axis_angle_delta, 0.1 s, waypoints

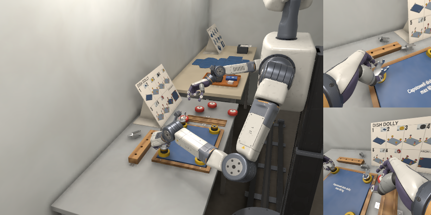R 489 -229 165, 0 70 -72, 100 0 0, 29, tips 15 16 125, 15 77 125, 6 44 74, -10 40 66, -22 39 60. L 537 157 78, -3 -50 -86, -100 4 2, 16, tips 16 -25 124, 15 -67 125, 7 -45 63, -10 -43 56, -22 -42 51. Base. Camera 88 1218 847, 35 -83 -44, -93 -37 -4

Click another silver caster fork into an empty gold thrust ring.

right position: -0.1 -0.1 0.0; rotation: -0.82 0.57 0.05 0.3; gripper: 3.0; thumb: 0.0 0.0 0.0; middle: 0.0 0.0 0.0; ring: 0.0 0.0 -0.1; little: 0.0 0.0 0.0
left position: 0.0 0.0 0.2; rotation: -0.29 -0.44 -0.85 0.3; gripper: 2.5; thumb: 0.1 0.9 0.0; index: 0.1 -0.9 0.0; middle: 0.0 0.0 0.2; ring: 0.0 0.1 0.0; little: 0.1 0.1 0.1
base: 0.0 0.0 0.0
